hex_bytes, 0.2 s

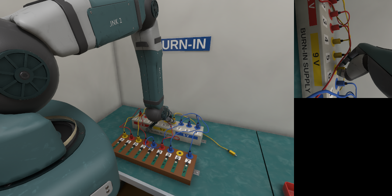R 115 426 677, 60 76 25, -11 -23 97, 0, tips 12 36 124, 16 57 125, 6 45 62. Base. Camera 508, -2 39 92, 100 6 0

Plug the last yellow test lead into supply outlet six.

800800800800800800FFF7EB71884B7D68F885A8017F9852800800800
